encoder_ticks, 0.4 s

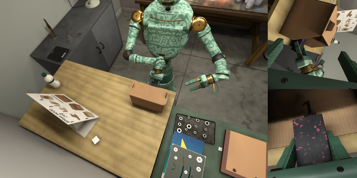R joints 60 10 -82 102 57 -120 126, 478 8 46, 68 -6 -73, -7 -100 2, 53. L joints 35 43 -5 96 127 -98 -104, 507 266 208, 36 -81 -46, 21 -41 89, 108. Torso joints 486. Base. Camera 1035 147 1114, -40 -25 -88, -30 94 -12
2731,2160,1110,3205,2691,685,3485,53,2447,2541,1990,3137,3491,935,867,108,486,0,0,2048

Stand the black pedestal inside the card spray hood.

2779,2149,1102,3051,2640,873,3350,43,2445,2540,1990,3137,3490,935,866,108,487,0,0,2048
